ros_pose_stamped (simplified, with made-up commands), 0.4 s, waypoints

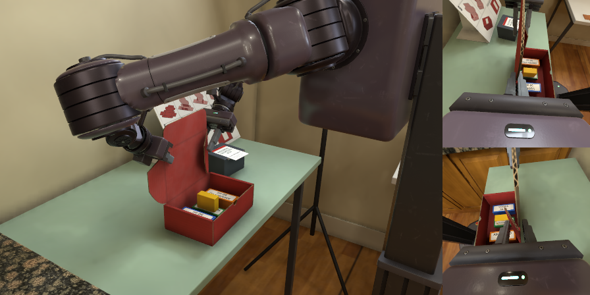R 507 -93 179, -9 76 -64, 99 10 -3, 26. L 498 81 203, 5 -76 -64, -100 -10 3, 3. Base. Camera -161 763 632, 53 -75 -39, -81 -58 1
right_pose: {position: {x: 0.5073, y: -0.0932, z: 0.1786}, orientation: {x: -0.613, y: -0.668, z: -0.275, w: 0.320}}
right_gripper: {position: 0.0260}
left_pose: {position: {x: 0.4977, y: 0.0805, z: 0.2035}, orientation: {x: 0.675, y: -0.605, z: 0.304, w: 0.294}}
left_gripper: {position: 0.0026}
base: {forward: 0.0000, left: 0.0000, turn_left: 0.000}

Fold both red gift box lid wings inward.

right_pose: {position: {x: 0.5115, y: -0.0939, z: 0.1789}, orientation: {x: -0.613, y: -0.668, z: -0.275, w: 0.320}}
right_gripper: {position: 0.0004}
left_pose: {position: {x: 0.4969, y: 0.0796, z: 0.2037}, orientation: {x: 0.673, y: -0.606, z: 0.304, w: 0.294}}
left_gripper: {position: 0.0426}
base: {forward: 0.0001, left: 0.0000, turn_left: 0.000}
